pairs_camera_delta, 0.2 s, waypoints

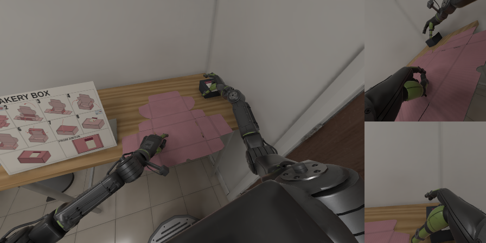R 132 -213 792, -66 1 75, 17 -97 16, 96, tips 14 -13 123, 24 105 124, 6 106 125, -10 40 66, -22 39 60. L -101 122 631, 11 35 93, -24 92 -32, 0, tips 33 -78 94, 29 -110 122, 6 -40 64, -10 -37 58, -22 -37 54. Base. Head -26 48. Camera 1422, 0 -67 -74

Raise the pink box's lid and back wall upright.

R: position x=-2 y=-4 z=+6 rotation rx=+0.6 ry=-2.7 rz=+3.5 index index_x=-1 index_y=+0 index_z=+0 ring ring_x=+0 ring_y=+1 ring_z=+0 little little_x=+0 little_y=+0 little_z=+0 | L: position x=+31 y=+7 z=+10 rotation rx=+0.2 ry=-0.1 rz=+0.3 thumb thumb_x=+0 thumb_y=+0 thumb_z=+0 index index_x=+0 index_y=+0 index_z=+0 middle middle_x=+0 middle_y=+0 middle_z=+0 ring ring_x=+0 ring_y=+0 ring_z=+1 little little_x=+0 little_y=+0 little_z=+0 | base forward=+0 left=+0 turn_left=+0.0
